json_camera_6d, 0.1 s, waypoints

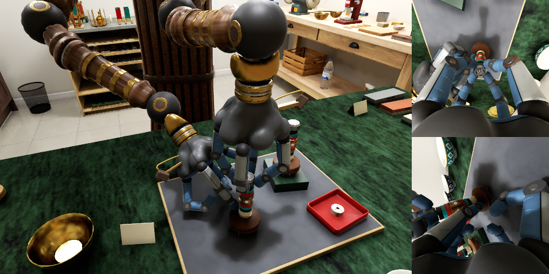R 64 153 608, 59 79 -13, 15 5 99, 15, tips 0 -1 179, 35 0 132, 0 34 132, -34 0 132. L 83 82 532, 3 83 55, 94 16 -30, 26, tips 0 23 177, 24 0 177, 0 -23 177, -22 1 177. Base. Camera 527, -3 -83 -55
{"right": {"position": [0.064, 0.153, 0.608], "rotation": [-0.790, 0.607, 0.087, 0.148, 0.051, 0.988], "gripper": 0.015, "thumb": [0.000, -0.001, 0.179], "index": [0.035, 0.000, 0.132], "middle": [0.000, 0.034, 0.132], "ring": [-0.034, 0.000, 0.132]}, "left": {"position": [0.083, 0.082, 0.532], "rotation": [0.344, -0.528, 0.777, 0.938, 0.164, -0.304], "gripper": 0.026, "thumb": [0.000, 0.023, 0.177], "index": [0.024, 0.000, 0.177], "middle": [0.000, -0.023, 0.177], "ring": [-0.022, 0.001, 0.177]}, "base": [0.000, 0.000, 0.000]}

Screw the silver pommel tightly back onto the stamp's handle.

{"right": {"position": [0.065, 0.157, 0.611], "rotation": [-0.793, 0.602, 0.094, 0.152, 0.047, 0.987], "gripper": 0.000, "thumb": [0.000, 0.004, 0.176], "index": [0.035, 0.000, 0.132], "middle": [0.000, 0.034, 0.132], "ring": [-0.034, 0.000, 0.132]}, "left": {"position": [0.083, 0.083, 0.532], "rotation": [0.770, -0.369, 0.520, 0.637, 0.404, -0.656], "gripper": 0.028, "thumb": [0.000, 0.025, 0.177], "index": [0.025, 0.000, 0.177], "middle": [0.000, -0.024, 0.177], "ring": [-0.023, 0.001, 0.177]}, "base": [0.000, -0.001, 0.000]}
